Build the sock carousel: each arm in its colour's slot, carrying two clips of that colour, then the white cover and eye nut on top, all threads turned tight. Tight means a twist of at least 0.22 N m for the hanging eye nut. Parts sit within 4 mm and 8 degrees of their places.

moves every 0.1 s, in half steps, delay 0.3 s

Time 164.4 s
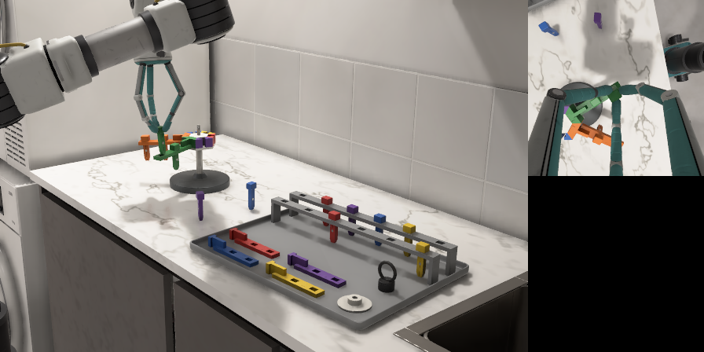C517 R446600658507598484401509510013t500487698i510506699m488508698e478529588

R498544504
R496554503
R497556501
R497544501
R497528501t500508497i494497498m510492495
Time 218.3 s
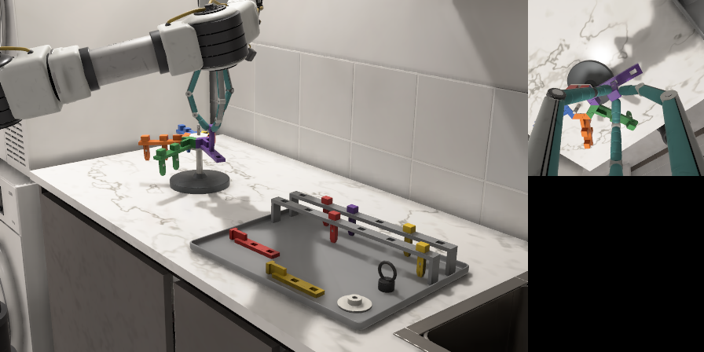C517 R477602665496600503442500419013t500486699i509506699m488507699e485539574

R495542502
R495528502t500505498i496497498m507495497
Rt500502499i499499499m503498499
Rt500499500i501500500m499500500
Rt500499500i501501500m499501500
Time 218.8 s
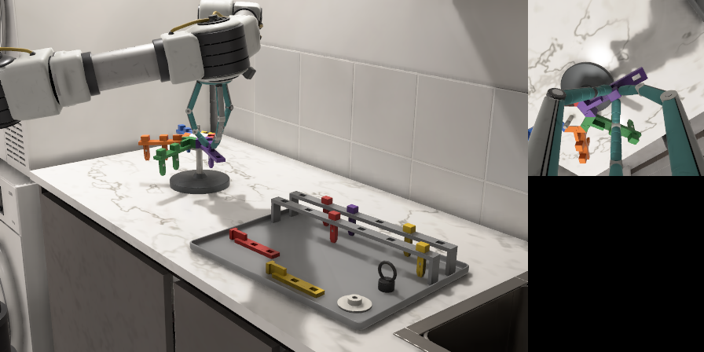C517 R476612665496600503442500419014t500486699i509506699m488507699e485543574

Rt500498500i501501500m498501500
Rt500498500i502502500m498501500
Rt500496500i503502500m497501500
Rt500497500i505503500m497501500
Ri505502500
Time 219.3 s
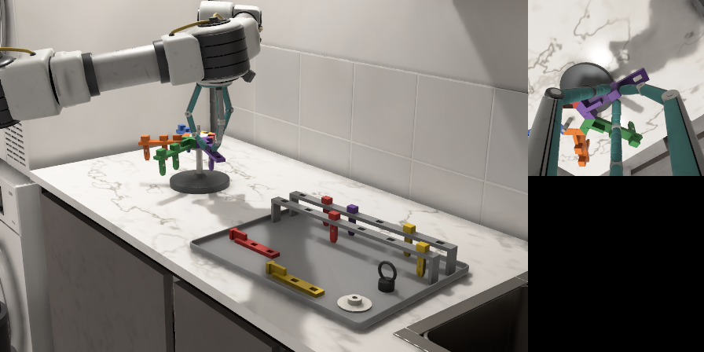C517 R476613665496600503442500419019t500483699i511507699m486509699e485544575

hold
hold
Ri501500501m499500500
hold
hold
R499480497t500497501i501501500m498501500
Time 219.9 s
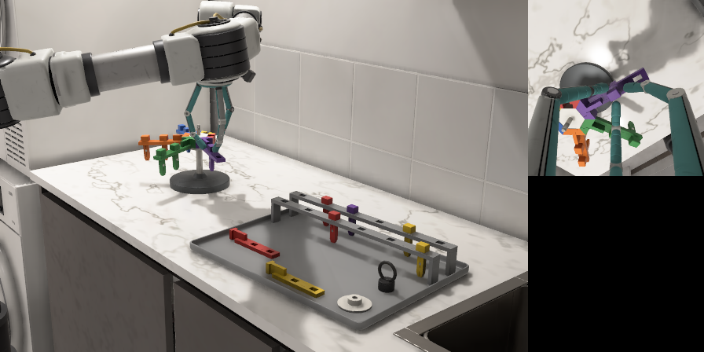C517 R476613665496600503442500419028t500480699i518510700m482510700e485544575

R503464495
R512454488500498500500
R521458479500494500500
R543472461501484498500e504490460
R564488442501472498500
R583502425501458498500
R595510413499448497500
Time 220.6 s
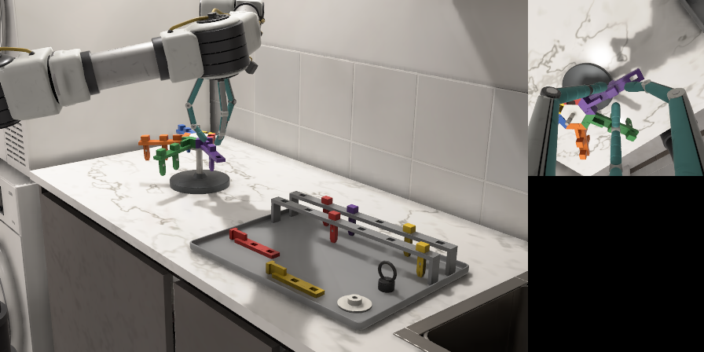C517 R479606663496600503443500418032t500477700i519511700m481511700e486541571

R602514409500442496500
R602514407500438496500
R600512408500438496500
R602512407500438496500
R602512409500438496500
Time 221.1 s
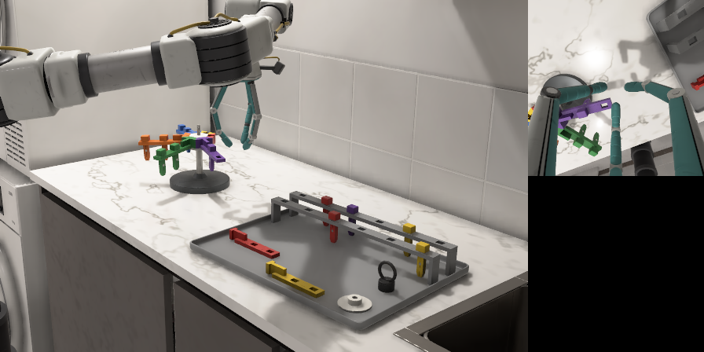C517 R497607648497600502472501404032t500477700i519511700m480511700e487544557

R602514407500438496500
R602514409499438497500e496510454
R602512409499438497500e496506462
R602512407499438497500
R602512409500438496500
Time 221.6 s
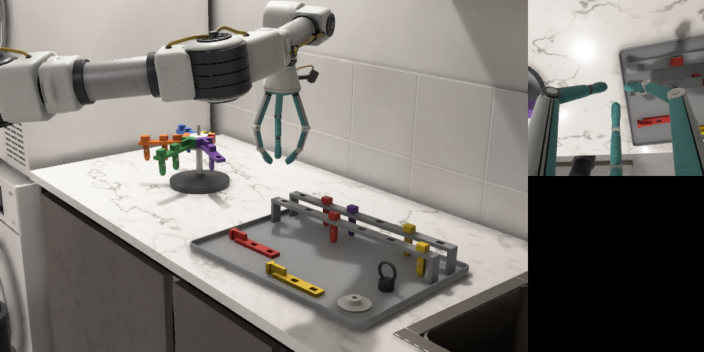C517 R519611629498600502515502401032t500477700i519511700m480511700e487547545

R600514408498440495500
R593516414498444495500
R576522430499456497500
R556528449499470497500
R533534469
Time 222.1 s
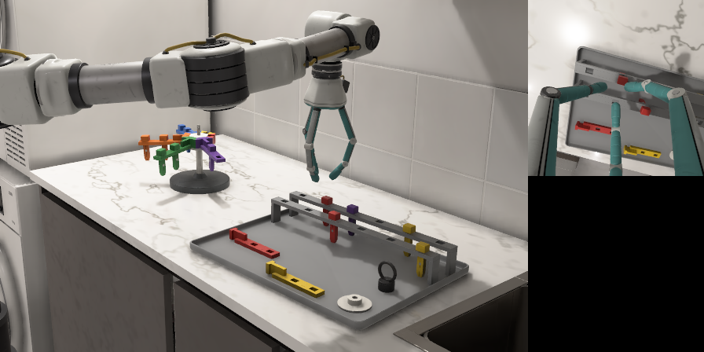C517 R541614611499600501555501417032t500477700i519511700m480511700e486549540

R517534484499492497500
R506524492
hold
hold
hold
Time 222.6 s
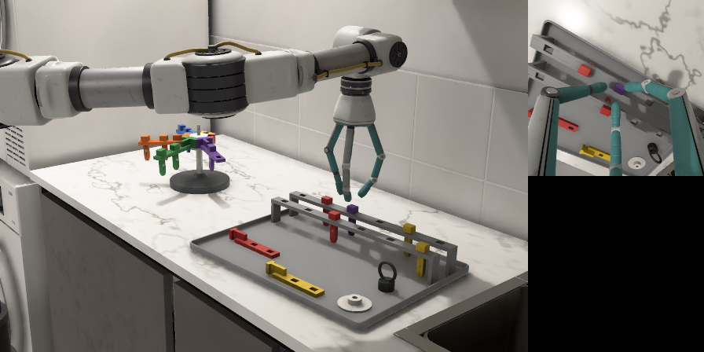C517 R551620602500600500569500427032t500477700i519511700m480511700e486551539

hold
R495500502
R496504500500502500500
R496516500
R497524501t500504500i497498500m503499500
R497522501t500509500i495497500m508496500
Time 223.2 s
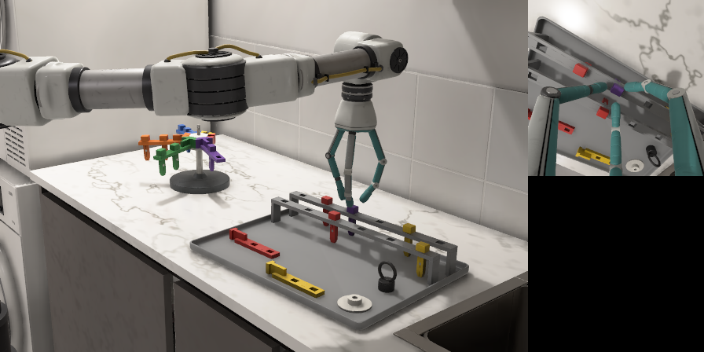C517 R551622602500600500569500428032t500477700i519511700m480511700e486552539

R497512501t500506500m509495500
Rt500506500i495497500m505497500
R496500500t500501500i499499500m501499500
Rt500505498i494497497m505497497
Rt500509496i489494495m511494495
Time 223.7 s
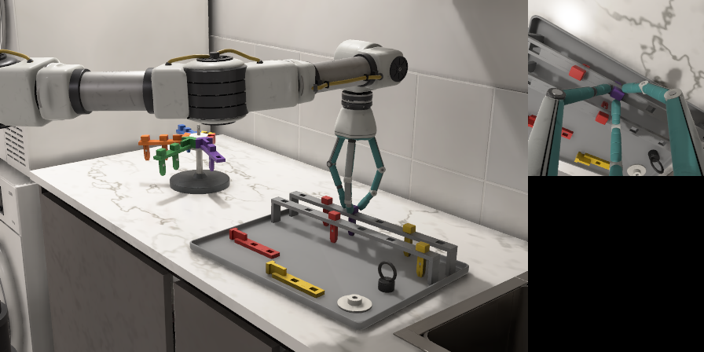C517 R552626602500600500568500427018t500485700i515508700m488507700e486553539

Rt500511496i486492494m514492494
hold
Rt500508497m513493495
hold
hold
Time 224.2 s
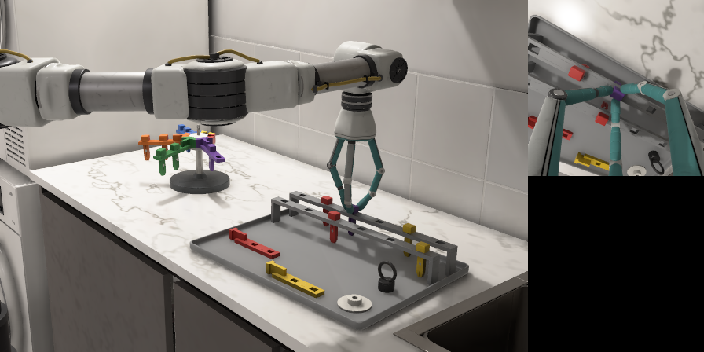C517 R551626602500600500568500427013t500489698i513507699m489506699e486554539

R496476500
R496450500
R495414502
R490390506
R476384517500502500500
R456394532500504500500
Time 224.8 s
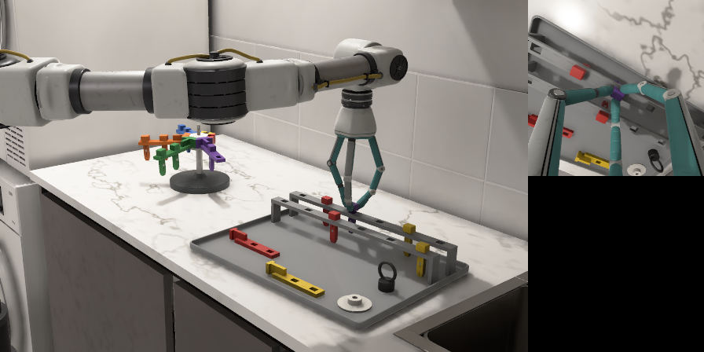C517 R551622602500600500568500427013t500488698i513507699m489506699e486551539

R431420551500508500500e496466505
R410446567502512501500i486493495m514494495
R396468578501514503500
R388480586501514503500
R387484587501514503500
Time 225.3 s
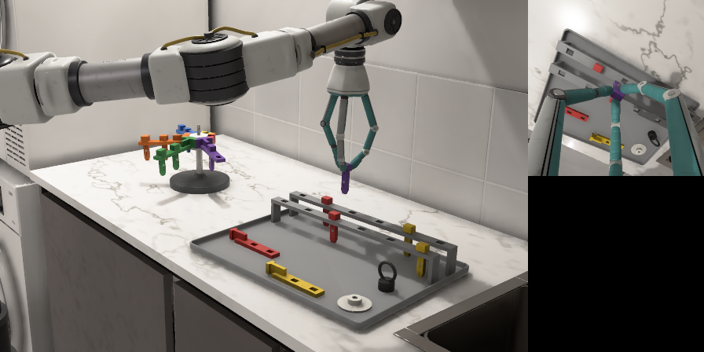C517 R544602607500600501566500425013t500489698i513507699m489506699e486543540

R384486588504516502500
R385486587504516502500
R385486587503516504500e503490535
R384486588503514504500
R386486589503516504500
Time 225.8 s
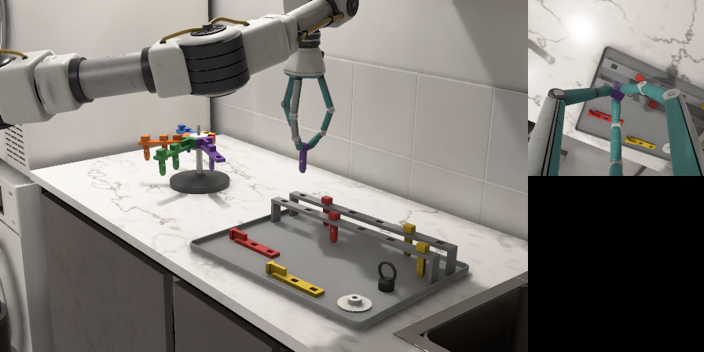C517 R522599624500600502558501419013t500489698i513507699m489506699e486542544

R384486588503516504500
R386484585501516503500
R391486583501514503500
R399490576502510501500
R420500559502508501500t500507498i485494495e497490543
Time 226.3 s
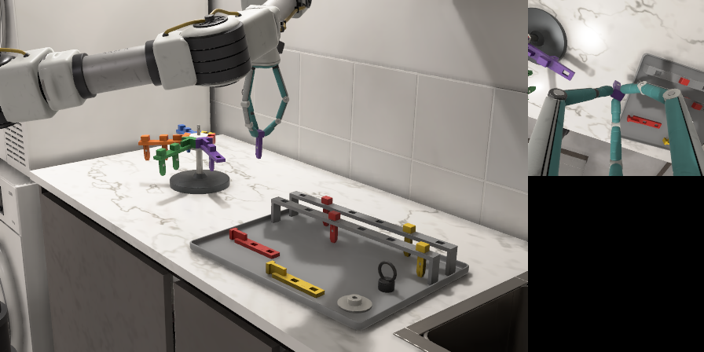C517 R499596642498600504549504413013t500489698i513507699m489506699e486539555

R444510542e499500530
R466520524e500506518
R480526513
R488520506502500501500
hold
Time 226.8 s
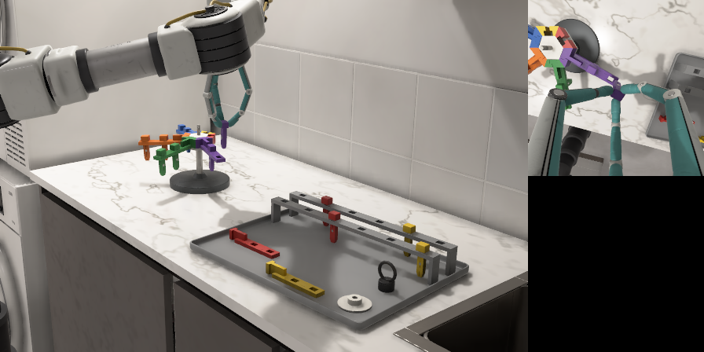C517 R482596655498600504543504410013t500489698i513507699m489506699e486538564

R496502500
hold
hold
hold
R496500503496498500500i486494495m515495495
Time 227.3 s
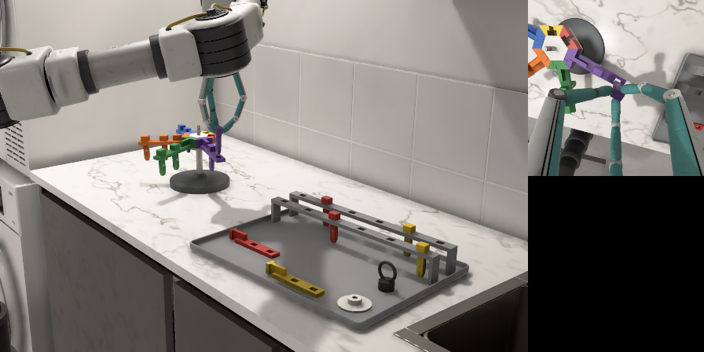C517 R480599656498600505543505410013t500489698i513507699m489506699e486539564

R496504505491498500500
R496512505
R496520505494498499500
R497532501
R497544501
R496552503
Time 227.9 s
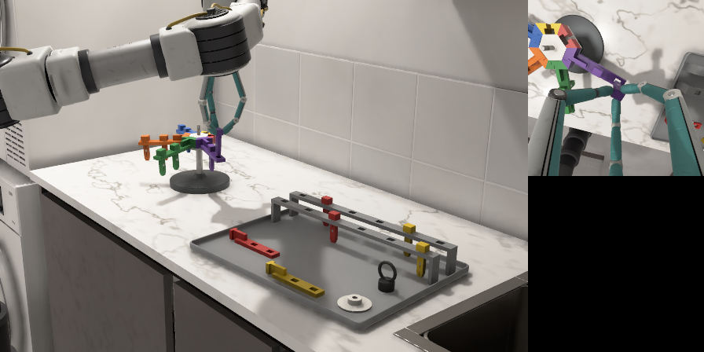C517 R480601656497600501544502410013t500489698i513507699m489507699e486539567

R496554503
R496544500
R496528500t500505499i489495497m511496496
Rt500502500i496498499m504498499
R497504501t500499500i501500500m499500500
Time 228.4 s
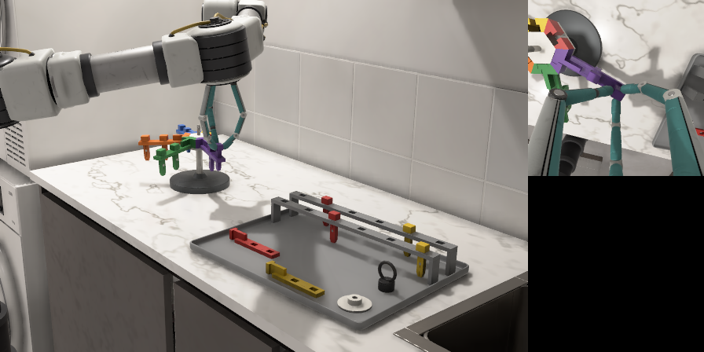C517 R480611656498600500544501410013t500489698i513507699m489507699e487544568

Ri501501500m499501500
Rt500498500i501501500m499501500
Rt500498500i501501500m498501500
Rt500496500i502502500m497502500
hold
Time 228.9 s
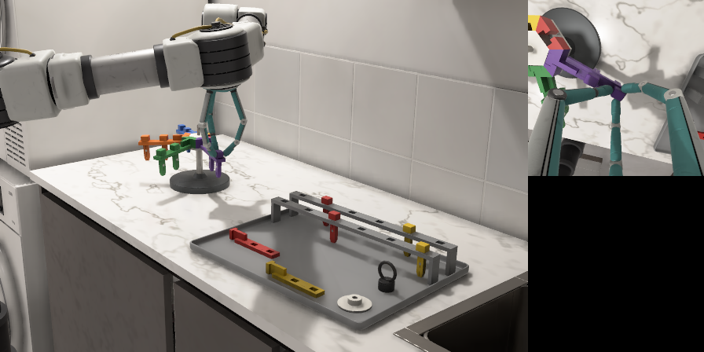C517 R480613656498600500544501410018t500487699i515509699m487507699e487545568

Rt500496500i501501500m498502500
Rm498501500
Rt500497501i501500500
hold
hold
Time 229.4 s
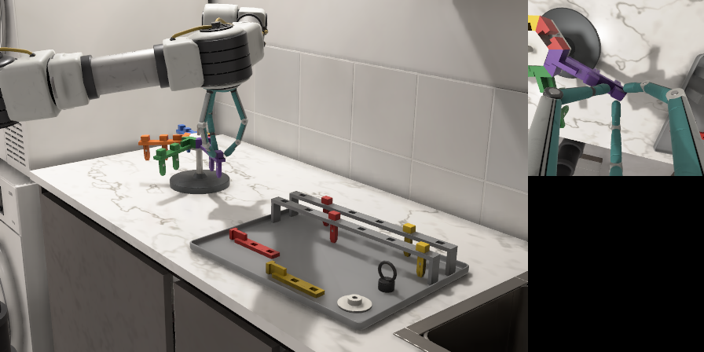C517 R480613656498600500544501410026t500481699i517510699m483510699e487545568

R496480498t500502499i497498499m503498499
R499464493t500507498i491495497m508495498
R501454485500502500500t500502500i498499500m501499500
R504460473500504500500t500498501i503501501m497502501
R508476455500508500500i505503502
R513494437498514499500
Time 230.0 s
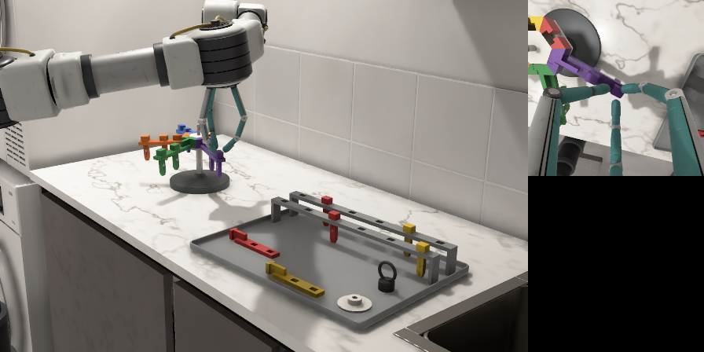C517 R480609656498600501544502410016t500484698i512507698m488507698e487543567

R518514413498524499500e501504411
R523528393498534499500e498514394
R526536382498542499500e493520377
R527540375498546499500
R527542375498546499500
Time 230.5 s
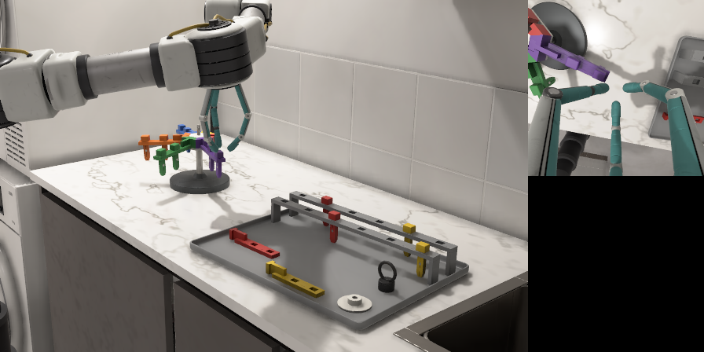C517 R484609642498600500533501406026t500481699i517510700m483510699e487543553

R527542375498546499500
R528542378498546499500
R528540378499546497500
R527540380499544497500
R525542383498542499500
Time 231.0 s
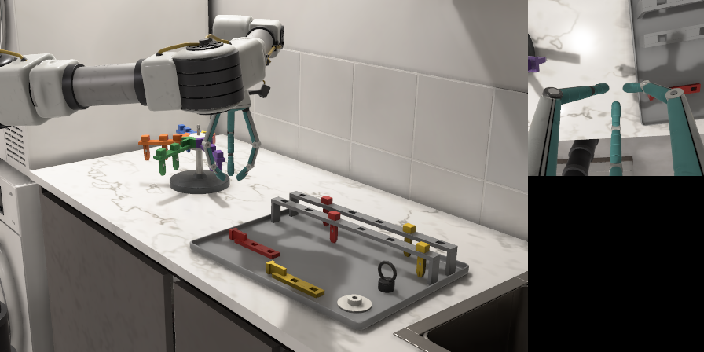C517 R491618617499600501501501400026t500481699i517510700m483510699e483549528

R521546401498534499500
R516550426498524499500
R508548455
R503542475498506499500
R498526490
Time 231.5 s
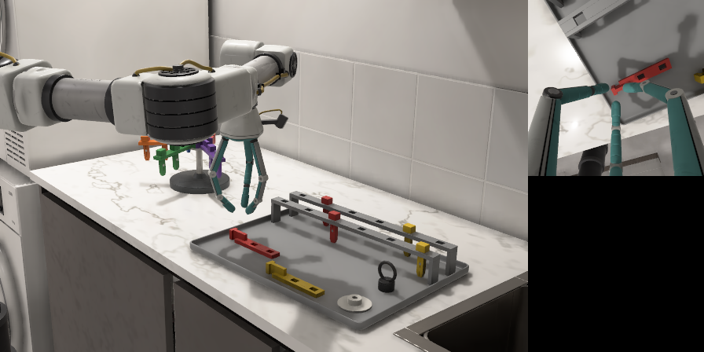C517 R497627595500600501474501403026t500481699i517510700m483510699e475555508

hold
hold
hold
hold
R497506501
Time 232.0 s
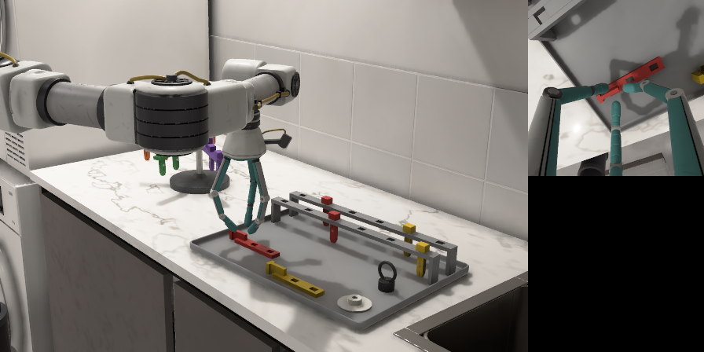C517 R497633591500600500471500404026t500481699i517510700m483510699e474556506

R497514501e499498497
R497520501
R497518501t500503500i497498500m502499500
R497514501t500505500i496497500m504498500
Rt500505500i495497500
Rt500505500i495497500m504498500
Rt500505500i495498500m503498500
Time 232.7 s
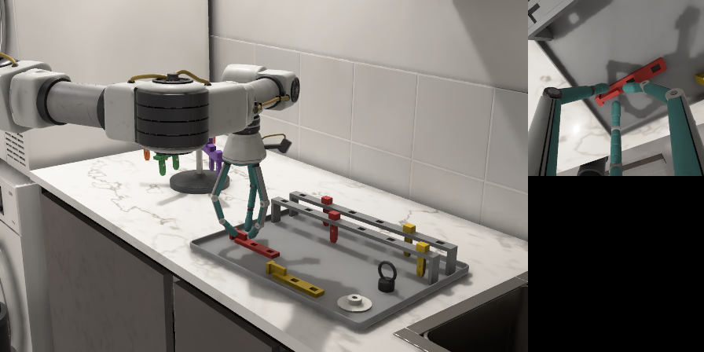C517 R497636591500600500471500404023t500482699i515509700m484509699e474556506

Rt500505500i495498500m503498500
Rt500505500i495497500m503498500
Rt500505500i496497500m504498500
Rt500501500i498499499m501499500
Rt500504498i494496497m506496498
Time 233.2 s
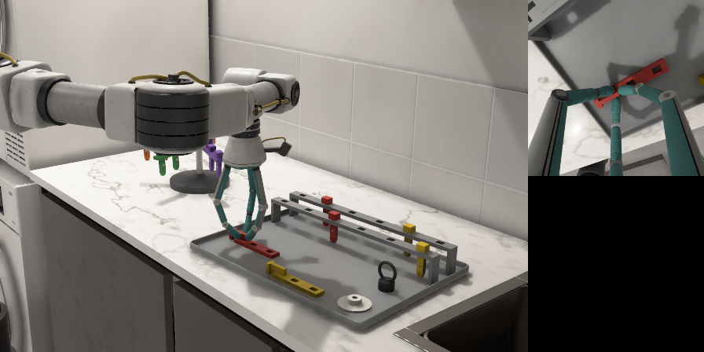C517 R497637591500600500471500404008t500491700i508505700m489506699e474556506

Rt500508496i489493494m511493495
Ri490494495
Rm510494496
R496486503
R495468506i491495497
